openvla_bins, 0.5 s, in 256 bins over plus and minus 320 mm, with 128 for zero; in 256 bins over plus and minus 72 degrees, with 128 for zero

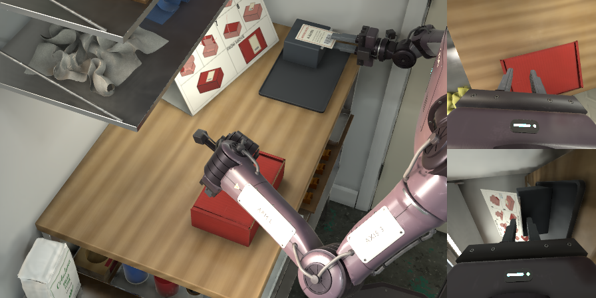R 332 -320 1911, -91 -23 33, 9 68 73, 22. L -16 84 1487, -23 38 90, 68 -60 43, 36. Base. Camera 2135, 0 -66 -76

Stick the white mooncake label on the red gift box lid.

127 128 129 129 128 128 0 126 127 127 125 132 140 84 128 128 128
